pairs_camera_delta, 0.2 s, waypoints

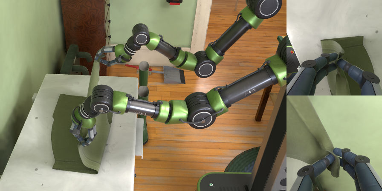R -204 -172 1552, -95 15 26, -27 -83 -50, 0, tips 0 -5 146, 12 6 147, -12 7 148. L -220 171 1271, -7 78 62, -95 -24 19, 0, tips 0 14 143, 12 -1 146, -12 0 145. Base. Camera 1929, 4 -79 -61

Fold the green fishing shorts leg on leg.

R: position x=-18 y=+5 z=+9 rotation rx=-1.0 ry=+1.1 rz=+0.1 thumb thumb_x=+0 thumb_y=+25 thumb_z=-15 index index_x=+0 index_y=-20 index_z=-11 middle middle_x=+0 middle_y=-22 middle_z=-12 | L: position x=-9 y=+6 z=+6 rotation rx=-0.4 ry=+0.9 rz=-1.2 grip=+1 thumb thumb_x=+0 thumb_y=-19 thumb_z=-9 index index_x=+0 index_y=+16 index_z=-9 middle middle_x=+0 middle_y=+14 middle_z=-8 | base forward=+0 left=+0 turn_left=+0.0
